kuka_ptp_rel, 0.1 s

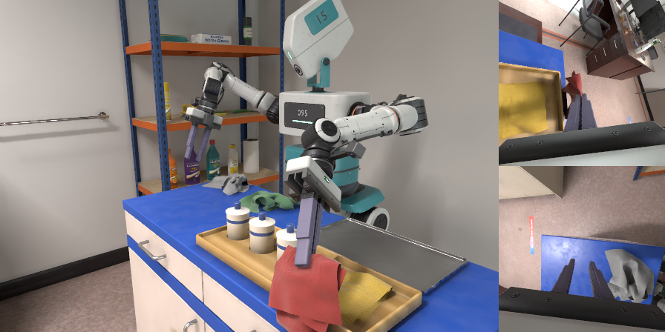R joints 135 43 -124 113 -80 70 -24, 491 -209 126, 34 -2 -94, -94 6 -34, 35. L joints 105 49 -113 58 -114 53 121, 717 562 111, 60 43 -67, 74 1 67, 3. Torso joints 218. Base. Camera 1114 934 404, -59 -77 -24, -79 61 -1

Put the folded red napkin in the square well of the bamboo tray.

L: PTP_REL {A1 0.47, A2 1.43, A3 -0.24, A4 2.60, A5 -1.12, A6 0.48, A7 1.34}
L: GRIP(0.0)
